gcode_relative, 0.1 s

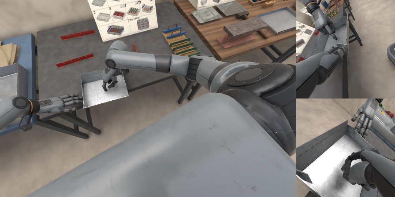R 530 -59 822, -2 -17 -98, 14 97 -17, 0, tips 36 77 94, 29 109 121, 6 40 65, -13 37 60. L 501 238 819, -3 7 -100, -22 97 7, 29, tips 58 -103 74, 34 -144 92, 6 -153 101, -22 -144 97. Base. Camera 99 -30 1458, 36 -21 -91, -50 -87 0

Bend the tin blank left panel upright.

T2 G91 G1 X1.9 Y-1.3 Z0.3 A0.0 B-0.1 C-1.2 S30.6
